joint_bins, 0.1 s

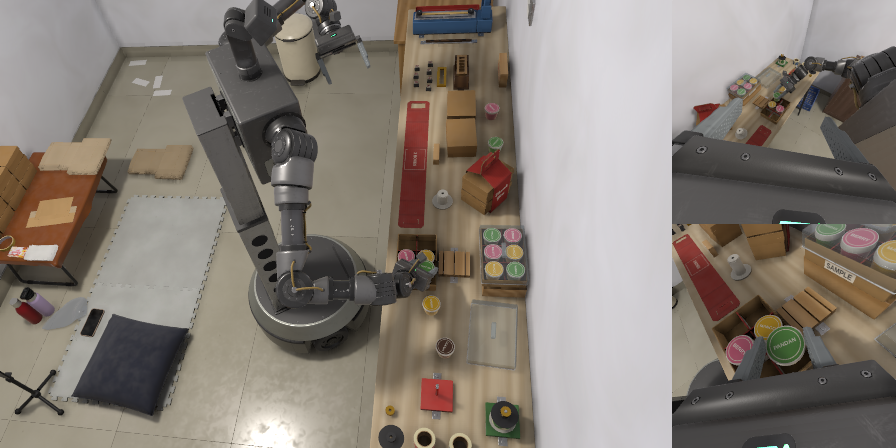R joints -44 48 39 102 -51 11 -145, 325 -537 916, 68 40 -62, 50 -86 0, 53. L joints 101 14 -52 133 -61 1 -57, 311 -98 1378, -3 -87 -50, -99 10 -11, 110. Torso joints 847. Camera -107 -1326 2461, 13 57 -81, 91 -39 -13

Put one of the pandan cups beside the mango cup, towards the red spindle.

130 127 123 124 130 128 125 114 128 128 128 128 128 128 128 255 128
